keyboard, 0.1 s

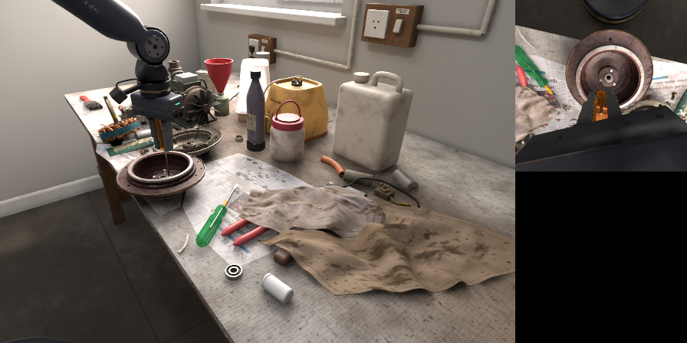R -223 331 715, 0 100 0, -90 0 44, 19. Base. Camera 461, 0 49 87, 100 0 0

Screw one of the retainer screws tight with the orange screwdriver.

> d1 s1 q13 x19
